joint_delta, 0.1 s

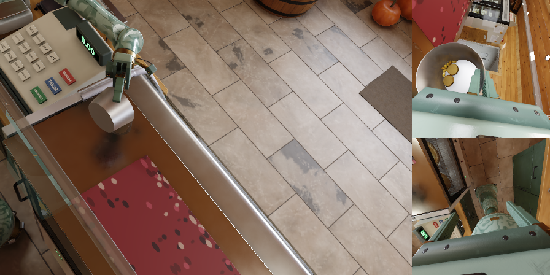R joints 123 5 -94 89 -92 110 -133, 346 42 284, 0 0 -100, 0 -100 0, 110. L joints 61 92 -82 69 -8 80 135, 425 555 200, 73 -68 -5, 1 -5 100, 8. Torso joints 674. Camera 941 145 1184, -25 47 -85, 62 74 23

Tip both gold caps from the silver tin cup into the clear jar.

L494490494479517528488493
